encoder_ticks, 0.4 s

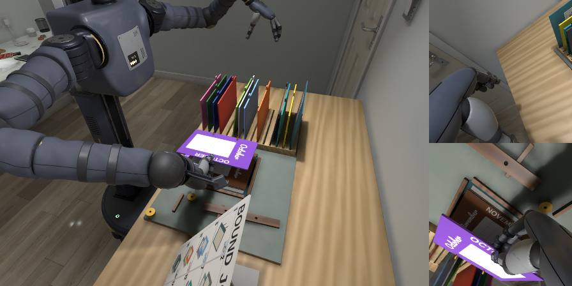R joints 88 77 -104 99 133 -59 97, 476 -273 102, 8 98 -16, 0 -16 -99, 0, tips 15 40 124, 22 54 126, 7 53 125, -9 40 59, -19 35 60. L joints 60 62 -30 115 65 -98 37, 514 325 249, 0 0 -100, -100 0 0, 96, tips 15 12 123, 21 -106 124, 4 -106 125, -12 -107 122, -28 -104 102. Torso joints 630. Base. Camera 634 -723 578, -23 72 -65, 96 29 -2
3048,2924,863,3175,3556,1372,3157,0,15,40,124,22,54,126,7,53,125,-9,40,59,-19,35,60,2735,2748,1705,3362,2786,937,2467,96,15,12,123,21,-106,124,4,-106,125,-12,-107,122,-28,-104,102,630,0,0,2048

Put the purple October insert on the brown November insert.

3070,2898,846,3199,3435,1369,3253,6,15,36,124,23,57,126,7,57,125,-9,40,59,-19,36,60,2735,2748,1705,3362,2786,937,2468,96,15,12,123,21,-106,124,4,-106,125,-12,-107,122,-28,-104,102,630,0,0,2048
